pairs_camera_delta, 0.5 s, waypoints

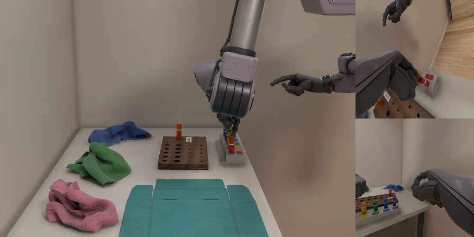R 376 -76 1701, -76 64 1, -56 -67 48, 0, tips 32 78 94, 26 110 122, 5 40 64, -11 38 59, -27 36 54. L 167 43 1533, 0 97 25, -64 19 -74, 0, tips 21 -44 81, 21 -54 126, 5 -44 75, -11 -40 66, -27 -37 59. Base. Camera 533, 0 -97 -25

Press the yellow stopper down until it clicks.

R: position x=+0 y=+0 z=+0 thumb thumb_x=+0 thumb_y=+0 thumb_z=+0 index index_x=+0 index_y=+0 index_z=+0 middle middle_x=+0 middle_y=+0 middle_z=+0 ring ring_x=+0 ring_y=+0 ring_z=+0 little little_x=+0 little_y=+0 little_z=+0 | L: position x=+0 y=-13 z=+44 rotation rx=+0.2 ry=+0.0 rz=+0.1 thumb thumb_x=+0 thumb_y=+0 thumb_z=+0 index index_x=+0 index_y=+5 index_z=-1 middle middle_x=+0 middle_y=+0 middle_z=+1 ring ring_x=+0 ring_y=+0 ring_z=+0 little little_x=+0 little_y=+0 little_z=+0 | base forward=+0 left=+0 turn_left=+0.0
